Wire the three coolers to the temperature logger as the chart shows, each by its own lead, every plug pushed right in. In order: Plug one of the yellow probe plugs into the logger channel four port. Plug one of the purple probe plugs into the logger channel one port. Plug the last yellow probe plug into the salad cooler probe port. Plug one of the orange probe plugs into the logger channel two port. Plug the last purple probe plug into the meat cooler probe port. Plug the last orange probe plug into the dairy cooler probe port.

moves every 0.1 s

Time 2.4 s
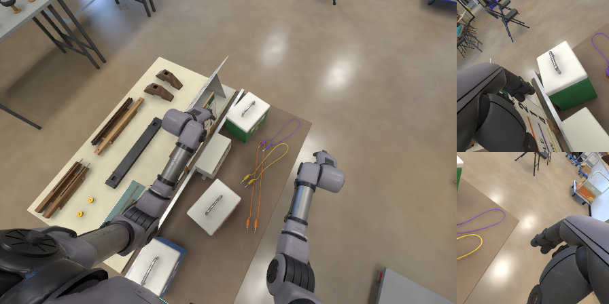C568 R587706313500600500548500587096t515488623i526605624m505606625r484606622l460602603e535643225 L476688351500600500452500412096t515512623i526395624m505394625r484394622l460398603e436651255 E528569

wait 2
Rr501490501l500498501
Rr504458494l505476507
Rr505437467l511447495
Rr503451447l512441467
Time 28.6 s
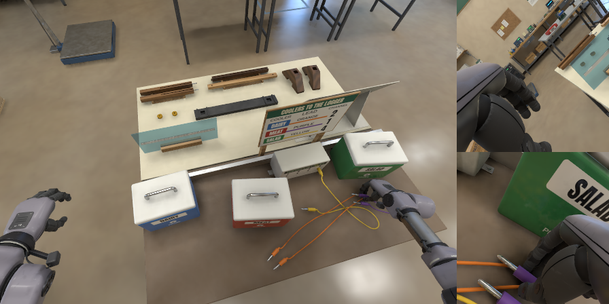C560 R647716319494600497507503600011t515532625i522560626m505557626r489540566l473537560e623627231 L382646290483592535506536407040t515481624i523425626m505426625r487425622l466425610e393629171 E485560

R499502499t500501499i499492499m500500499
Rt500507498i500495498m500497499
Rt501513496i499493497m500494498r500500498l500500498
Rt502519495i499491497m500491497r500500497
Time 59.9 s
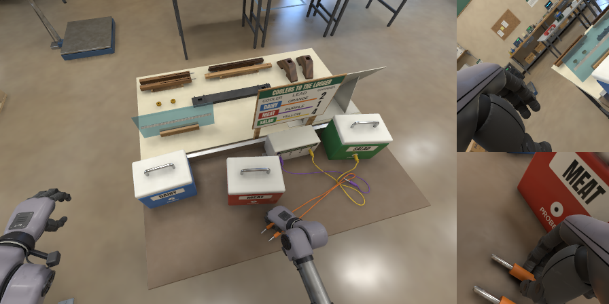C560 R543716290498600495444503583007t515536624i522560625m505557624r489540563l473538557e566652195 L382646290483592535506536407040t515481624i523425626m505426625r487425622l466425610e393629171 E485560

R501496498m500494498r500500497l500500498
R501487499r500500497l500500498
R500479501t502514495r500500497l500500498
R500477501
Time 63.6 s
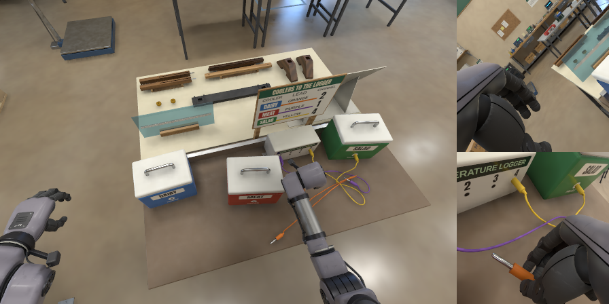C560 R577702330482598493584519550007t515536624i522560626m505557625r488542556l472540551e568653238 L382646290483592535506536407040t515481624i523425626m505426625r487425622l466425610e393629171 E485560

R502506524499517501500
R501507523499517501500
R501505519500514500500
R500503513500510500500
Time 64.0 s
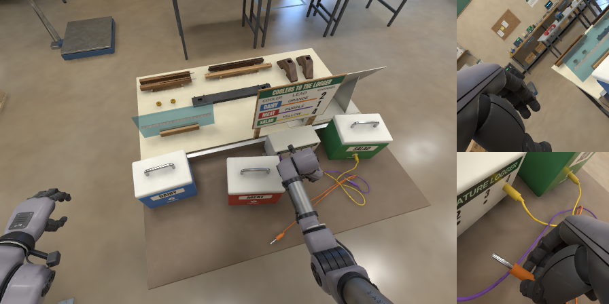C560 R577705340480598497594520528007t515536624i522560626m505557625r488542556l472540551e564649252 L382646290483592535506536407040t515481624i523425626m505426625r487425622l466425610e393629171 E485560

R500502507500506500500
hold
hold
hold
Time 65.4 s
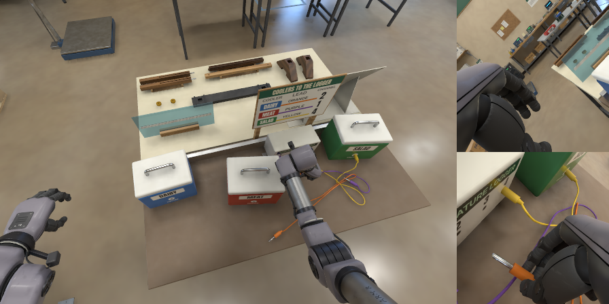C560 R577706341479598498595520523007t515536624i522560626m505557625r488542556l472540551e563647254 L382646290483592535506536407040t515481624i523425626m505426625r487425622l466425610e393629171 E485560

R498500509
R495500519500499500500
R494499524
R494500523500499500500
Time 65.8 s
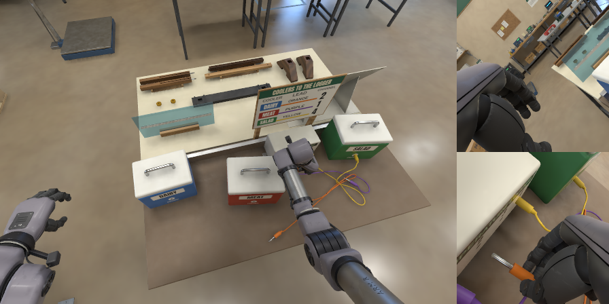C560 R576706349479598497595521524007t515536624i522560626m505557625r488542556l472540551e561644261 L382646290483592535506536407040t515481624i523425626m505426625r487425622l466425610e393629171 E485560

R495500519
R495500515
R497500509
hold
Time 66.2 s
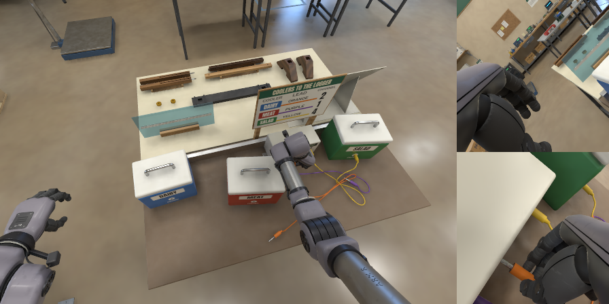C560 R574706355479598497595521524007t515536624i522560626m505557625r488542556l472540551e558639268 L382646290483592535506536407040t515481624i523425626m505426625r487425622l466425610e393629171 E485560

hold
hold
Rt502517494i499490496m500492496
R500499501t504529487i499484494m500486493r500500501l500500501
R498498504t505537480i498479491m500481490
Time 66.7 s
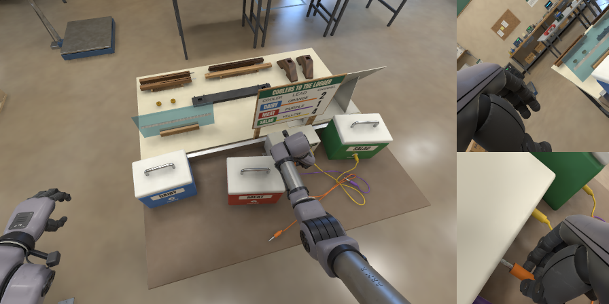C560 R574706355479598497595521524006t515537624i522560625m505556625r488542556l472540552e558639269 L382646290483592535506536407040t515481624i523425626m505426625r487425622l466425610e393629172 E485560

R496497507t505538479m500481489r500501500l500501500
R494496511
R493496515i498478490
R492496518m500480489
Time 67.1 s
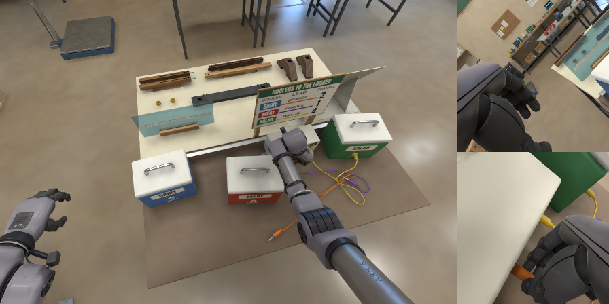C560 R573705358480598496595520524005t514538623i522560626m505557625r488543556l472541551e556636273 L382646290483592534506536407040t515481624i523425626m505426625r487425622l466425610e393629172 E485560

R492496519
R492495518
R494495512502499501500
hold
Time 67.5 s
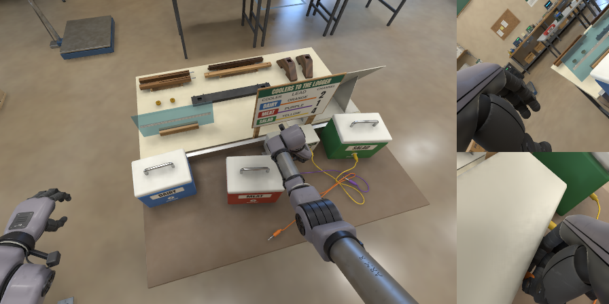C560 R572705361480598496595520524004t513539623i522560626m505557625r488543556l472541551e555632278 L383646290483592534506536407040t515481624i523425626m505426625r487425622l466425610e393629172 E485560

R494496509
R495496508t507536481
R498498504t505526488i499484493m500486492r500499502l500499501
R501500499t503506497i500496498m500499497r500499505l501498505
R501500498t501491501i501505500m500508500r500497507l500499506
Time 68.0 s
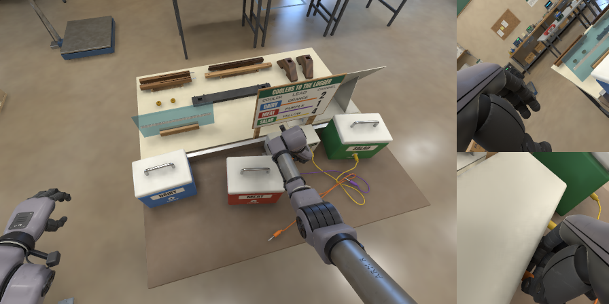C560 R573705360480598497595521525006t514538623i522561625m505557625r488542559l472539553e556634275 L382646290483592535506536407040t515481624i523425626m505426625r487425622l466425610e393629172 E485560

R501498498t501488501i501506500m500510500r500498507l500499505
R502489494t500488501i501506500m500509501l500499504
R504478487t500494501i500503500m500503501r500500503
R507472476t500499500r500500501
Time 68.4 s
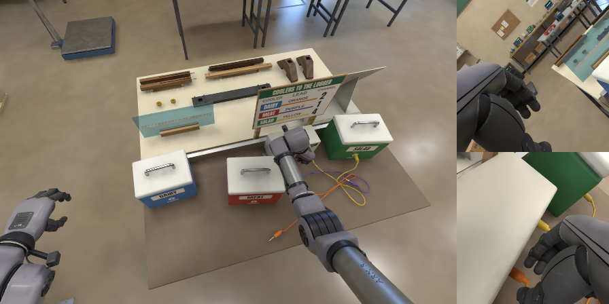C560 R573702358479598498595521525025t515527624i522567625m505567625r489540565l473538559e558638270 L382646290483592535506536407040t515481624i523425626m505426625r487425622l466425610e393629171 E485560

R509471467i500499500m500499500
R508479467
R507487473
R504495485
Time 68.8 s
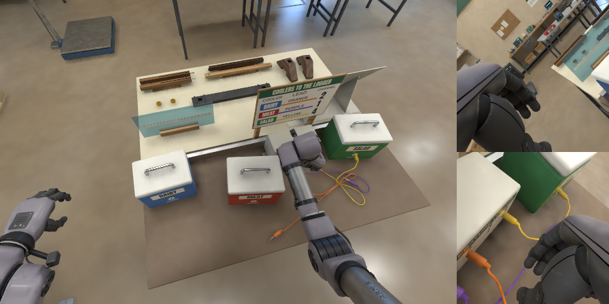C560 R577690344479598498595520525024t515527624i522567625m505566625r489540566l473538560e564646257 L382646290483592535506536407040t515481624i523425626m505426625r487425622l466425610e393629172 E485560

R502499495
hold
hold
R512503498500497499500
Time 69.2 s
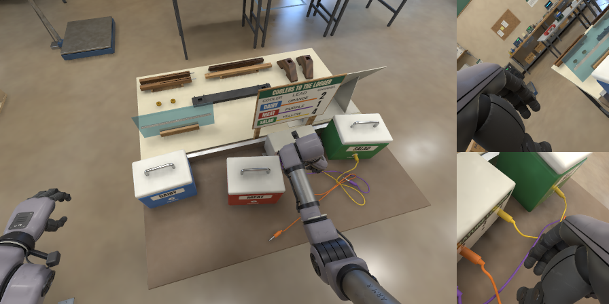C560 R577690343479598498595521525024t515527624i522567625m505566625r489540566l473538560e565647256 L382646290483592535506536407040t515481624i523425626m505426625r487425622l466425610e393629171 E485560

R526505496501493498500
R540507493502490498500
R547507491503487498500
R550508491503486497500
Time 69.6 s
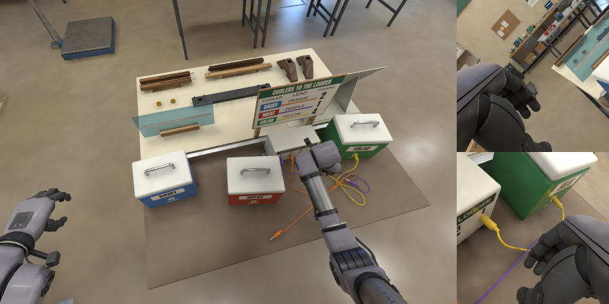C560 R593693340483598497590517539024t515527624i522567625m505566625r489540566l473538560e579647249 L382646290483592535506536407040t515481624i523425626m505426625r487425622l466425610e393629171 E485560

R551508491503487497500
R551508491504487498500
R551509490504486498500
R552511490504486497500
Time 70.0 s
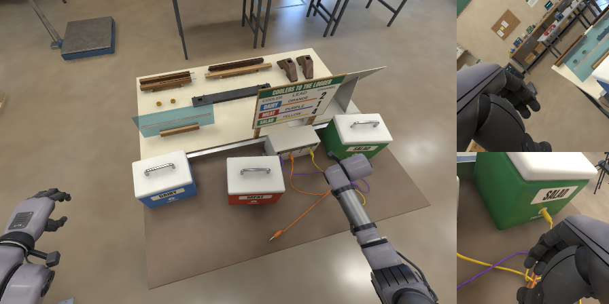C560 R615697336487599499581511558024t515527624i522567625m505566625r489540566l473538560e600642239 L382646290483592535506536407040t515481624i523425626m505426625r487425622l466425610e393629171 E485560

R551512491504487498500
R549514491504487498500
R547515491504487498500
R538515492503489499500
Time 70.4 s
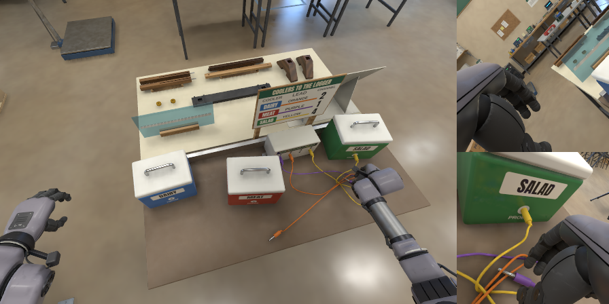C560 R637703331490600501567505574024t515527624i522567625m505566625r489540566l473538560e614634233 L382646290483592535506536407040t515481624i523425626m505426625r487425622l466425610e393629171 E485560

R526512495502493499500
R513507498501496499500
R504503499501499500500
hold
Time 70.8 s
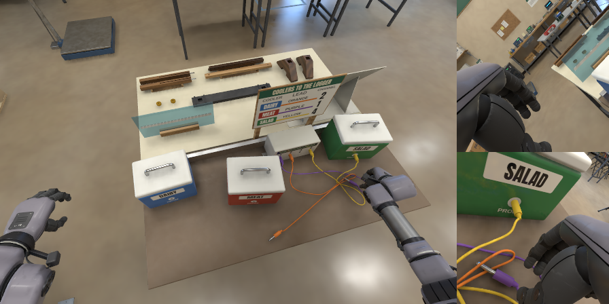C560 R644706330491600503562504579024t515527624i522567625m505566625r489540566l473538560e617632233 L382646290483592535506536407040t515481624i523425626m505426625r487425622l466425610e393629171 E485560

hold
R496509503499498499500t500498500i500502500m500502500
R492517505498497498500t500497500i500503500m500503500
R490518505499497498500
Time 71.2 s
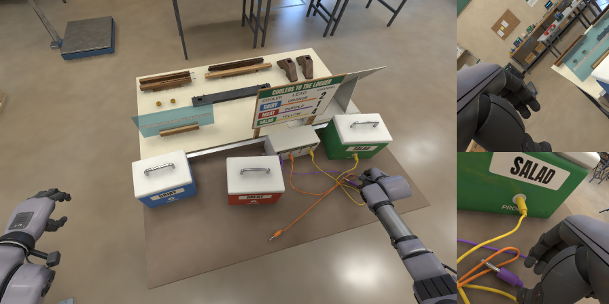C560 R643710331492600501560504580028t515525624i522568625m505568625r489540566l473538560e613635235 L382646290483592535506536407040t515481624i523425626m505426625r487425622l466425610e393629171 E485560

R493516503499497498500
R497513501
R499510501t500502500i500498500m500498500
R500506501t500505500i500495500m500495500
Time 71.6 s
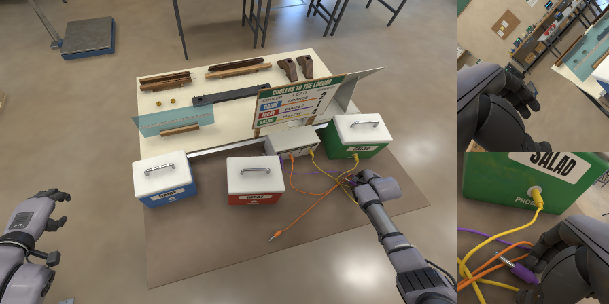C560 R641716332494600500558504581029t515524624i522569625m505569625r489540566l473538560e608638238 L382646290483592535506536407040t515481624i523425626m505426625r487425622l466425610e393629171 E485560

R501502501i500495500m500495500
R500502500t500504500i499495500m500495500
R500502500t500504500i499495500m500495500
R501502500i499495500m500495500
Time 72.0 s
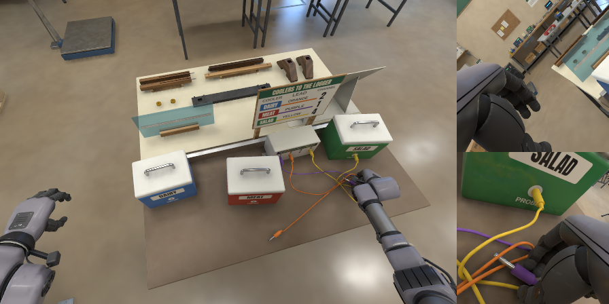C560 R641716333494600500558503581017t515530624i522562626m505562625r489540566l473538560e607638239 L382646290483592535506536407040t515481624i523425626m505426625r487425622l466425610e393629171 E485560

R501502500t500504500i499494500m500496500
R500503499t500504500i499494499m500496500
Rt500504500i499494499m500496500
Rt500499500i500499500m500496501
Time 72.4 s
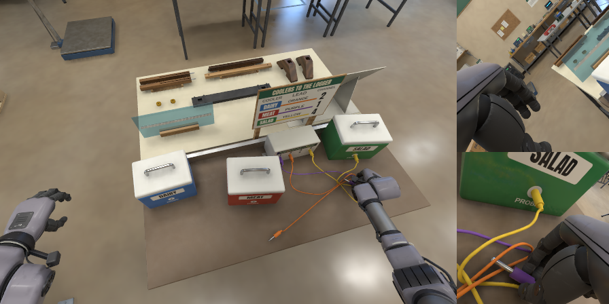C560 R641716333494600501558503581010t515532625i521557626m505557625r489540566l473538560e607638240 L382646290483592535506536407040t515481624i523425626m505426625r487425622l466425610e393629171 E485560

Rt500504499i500498499m500499500
Rt501510497i500495498m500497498r500500498l500500498
R499503498t501516495i499492497m500495497r500500497
Rt501517495i499492497r500500497l500500497
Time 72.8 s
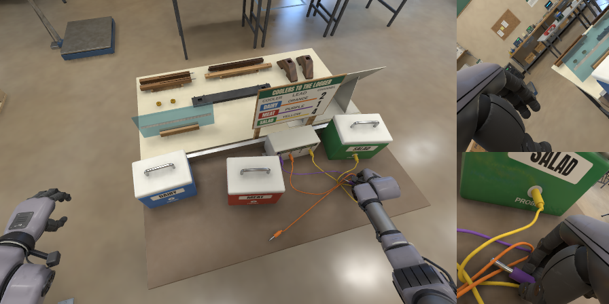C560 R641716333494600500558503581008t515533624i521557625m505556625r489540564l473538558e607638240 L382646290483592535506536407040t515481624i523425626m505426625r487425622l466425610e393629171 E485560

R501502498r500500497
R505501495r500500497l500500498
R509500492r500500497l500500498
R508499493r500500497l500500498
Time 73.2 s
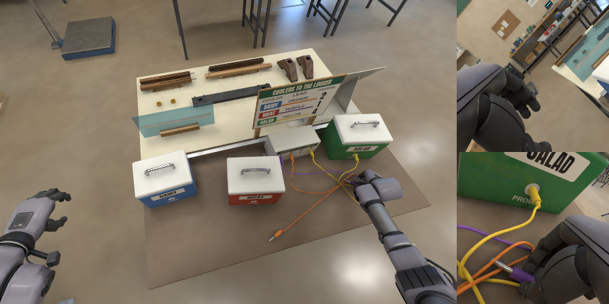C560 R643716332494600500558503581007t515534624i521557625m505556625r489540560l473538555e609637239 L382646290483592535506536407040t515481624i523425626m505426625r487425622l466425610e393629171 E485560

R504496497
R501487500t501510497i499493498m500496498r500501497l500501498
R501478501l500501498
R501469500l500501498
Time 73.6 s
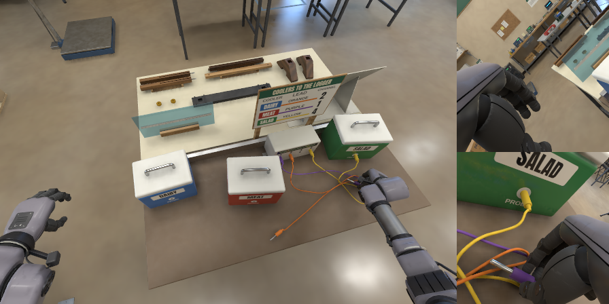C560 R644711331494600500558503581008t515534624i521557626m505556625r488541557l473539553e613635236 L382646290483592535506536407040t515481624i523425626m505426625r487425622l466425610e393629172 E485560

R500465500r500501499l500501498
R499469500t502512497r500502499
R499476500t502514496i499492498m500495498l500501499
R500488500t502515495i499491497m500494497
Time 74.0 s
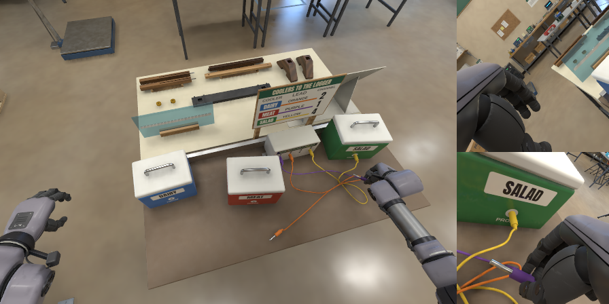C560 R644698331494600500558503581008t515534624i521557626m505556625r488543556l472540551e622627232 L382646290483592535506536407040t515481624i523425626m505426625r487425622l466425610e393629171 E485560

R500496500t501510497i499493498m500496498
hold
hold
hold
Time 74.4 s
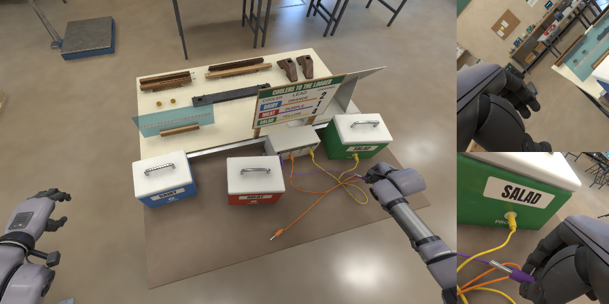C560 R644697331494600500558503581008t514534624i521557626m505556625r488543556l472540551e623626231 L382646290483592535506536407040t515481624i523425626m505426625r487425622l466425610e393629171 E485560

B501505498
B501514495
B502524492
B502533488
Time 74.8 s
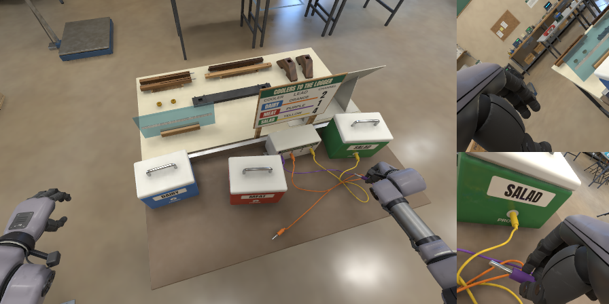C560 R644697331494600500558504581008t514534624i521557626m505556625r488543556l472540551e623626232 L383646290483592535506536407040t515481624i523425626m505426625r487425622l466425610e393629171 E485560

B503541485
B504548482
B504554480
B504559479
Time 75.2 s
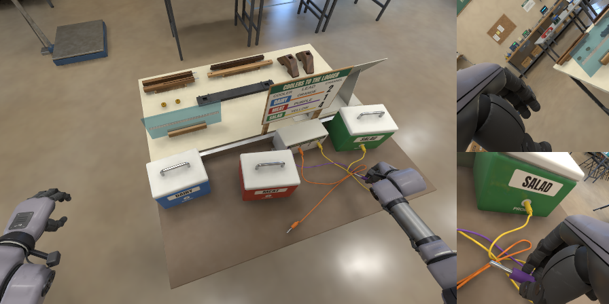C560 R644697331494600500558504581008t514534624i521557626m505556625r488543556l472540551e623626231 L382646290483592535506536407040t515481624i523425626m505426625r487425622l466425610e393629171 E485560

B505564477
B506567475
B506567475
B505567475
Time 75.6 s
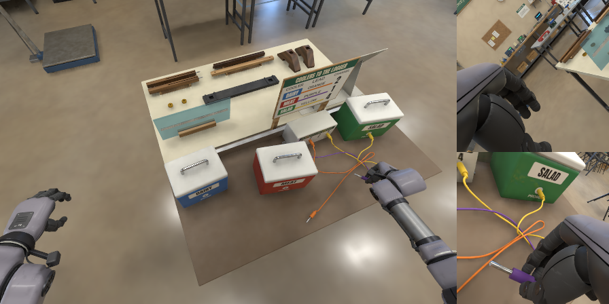C560 R644697331494600500558503581008t514534624i521557626m505556625r488543556l472540551e623626231 L382646290483592535506536407040t515481624i523425626m505426625r487425622l466425610e393629172 E485560

B505565476
B505563477
B505558479
B504554480
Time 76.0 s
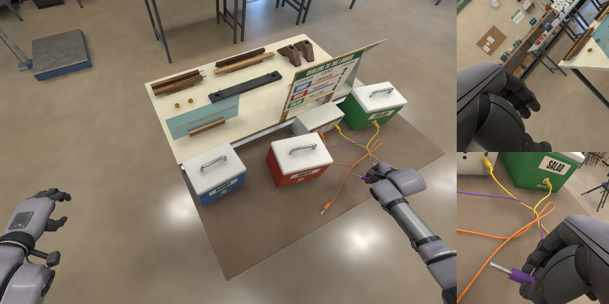C560 R644697331494600500558503581008t514534624i521557626m505557625r488543556l472540551e623626231 L382646290483592535506536407040t515481624i523425626m505426625r487425622l466425610e393629172 E485560

B504546483
B503538486
B502530489
B501520493
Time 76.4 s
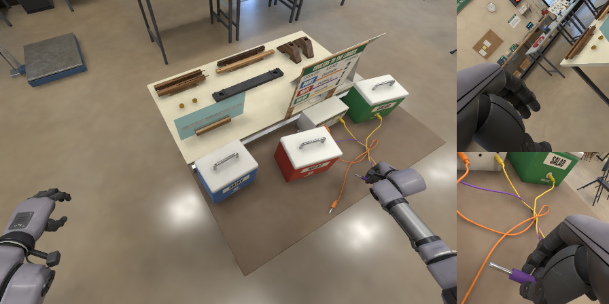C560 R644697331494600500558503581008t514534624i521557626m505557625r488543556l472540551e623626231 L382646290483592535506536407040t515481624i523425626m505426625r487425622l466425610e393629172 E485560

B501511496
hold
hold
Rt503510497
